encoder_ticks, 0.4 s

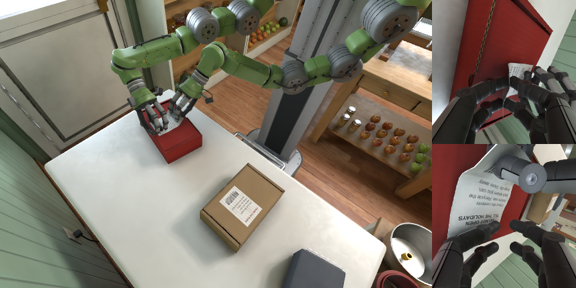R joints 20 48 31 6 88 -113 -82, 686 -211 988, 17 76 -63, -21 65 73, 12, tips 18 -12 145, 18 16 147, -18 16 146, -18 -16 147. L joints -48 20 35 57 4 -90 -102, 592 -221 990, 65 -16 -74, 76 14 64, 0, tips 19 13 145, 18 0 144, -18 -7 146, -18 5 146. Torso joints 737. Base. Camera 959 266 1623, -47 -36 -81, -66 75 5
2273,2594,2395,2117,3044,766,1112,12,18,-12,145,18,16,147,-18,16,146,-18,-16,147,1507,2271,2452,2692,2092,1019,884,0,19,13,145,18,0,144,-18,-7,146,-18,5,146,737,0,0,2048

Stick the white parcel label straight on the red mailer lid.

2273,2598,2376,2123,3038,774,1102,19,19,-20,147,18,16,146,-18,16,146,-18,-16,146,1508,2273,2450,2690,2093,1021,883,0,19,9,143,18,4,142,-18,5,140,-18,-7,140,737,0,0,2048
